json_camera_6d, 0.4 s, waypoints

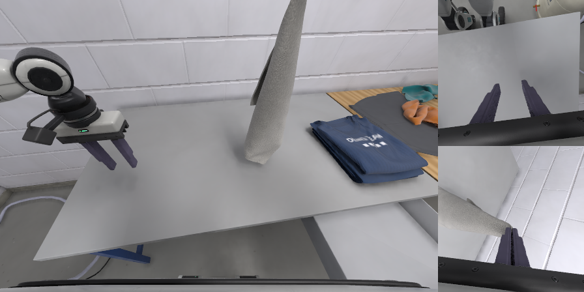R 165 -296 258, -47 -10 88, -35 -89 -29, 3. L -285 52 432, 0 67 74, -99 10 -9, 50. Base. Head 0 48. Camera 1325, 0 -67 -74
{"right": {"position": [0.165, -0.296, 0.258], "rotation": [-0.810, 0.441, -0.387, -0.349, -0.892, -0.287], "gripper": 0.003}, "left": {"position": [-0.285, 0.052, 0.432], "rotation": [0.139, 0.736, -0.663, -0.990, 0.102, -0.095], "gripper": 0.050}, "base": [0.000, 0.000, 0.000], "head": [0.001, 0.838]}

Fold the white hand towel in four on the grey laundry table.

{"right": {"position": [0.105, -0.306, 0.269], "rotation": [-0.754, 0.494, -0.433, -0.380, -0.866, -0.326], "gripper": 0.002}, "left": {"position": [-0.285, 0.052, 0.432], "rotation": [0.139, 0.735, -0.663, -0.990, 0.103, -0.094], "gripper": 0.050}, "base": [0.000, 0.000, 0.000], "head": [0.000, 0.838]}
